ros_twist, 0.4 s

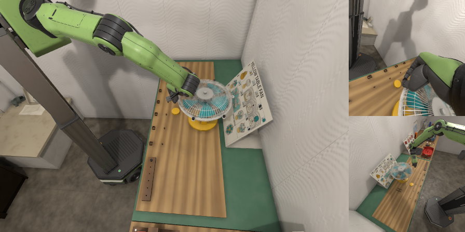R 325 -534 260, 2 9 -100, 29 95 9, 1, tips 15 36 124, 16 58 125, 6 45 63, -10 43 56. Base. Camera -38 -991 887, 38 48 -79, 73 -68 -7

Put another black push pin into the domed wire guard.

twist: {linear: {x: 0.000, y: 0.001, z: 0.000}, angular: {x: 0.00, y: 0.00, z: 0.00}}
gripper: {position: 0.000}
thumb: {thumb_x: 0.000, thumb_y: 0.000, thumb_z: 0.000}
index: {index_x: 0.000, index_y: 0.000, index_z: 0.000}
middle: {middle_x: 0.000, middle_y: 0.000, middle_z: 0.000}
ring: {ring_x: 0.000, ring_y: 0.000, ring_z: 0.000}
cmd_vel: {linear: {x: 0.000, y: 0.000}, angular: {z: 0.131}}
